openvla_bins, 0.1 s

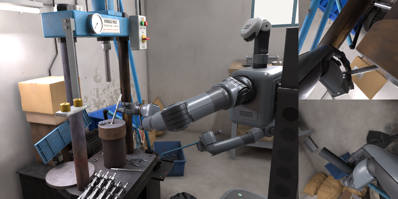R 345 270 1579, -18 -24 96, 23 93 27, 18, tips 17 30 123, 25 64 124, 6 64 124, -14 64 121. L -180 51 1279, -99 -12 -1, 1 1 -100, 0, tips 17 -34 108, 25 -53 109, 6 -45 63, -14 -43 56. Base. Camera 1168, -4 -97 -24

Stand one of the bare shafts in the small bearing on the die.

128 128 128 128 128 128 47 128 128 128 128 128 128 128 128 128 128 128 128 128 127 128 128 129 127 0 128 128 128 128 128 128 128 128 128 128 128 128 128 128 128
